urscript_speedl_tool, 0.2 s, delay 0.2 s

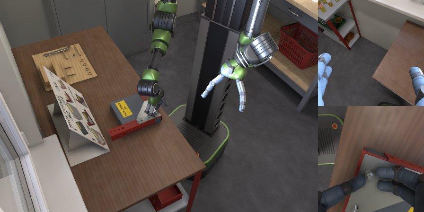R 29 1166 1007, -1 100 -1, -58 -2 -82, 15, tips 0 -16 129, 12 16 131, -12 16 130. L 271 795 752, -27 77 -59, -85 11 52, 126, tips 0 75 145, 12 -74 147, -12 -74 147. Base. Camera 1229, 3 74 67, 100 -4 0

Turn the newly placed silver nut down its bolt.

speedl(in_tool([0.002, 0.013, -0.001, 0.02, 0.02, -2.06]), a=5) # right
rq_move(225) # right
set_thumb([0.000, 0.000, 0.000]) # right
set_index([0.000, 0.000, 0.000]) # right
set_middle([0.000, 0.000, 0.000]) # right
speedl(in_tool([0.000, -0.002, 0.001, 0.00, 0.00, 0.00]), a=5) # left
rq_move(0) # left
set_thumb([0.000, 0.000, 0.000]) # left
set_index([0.000, 0.000, 0.000]) # left
set_middle([0.000, 0.000, 0.000]) # left
set_base([0.000, 0.000, 0.00])
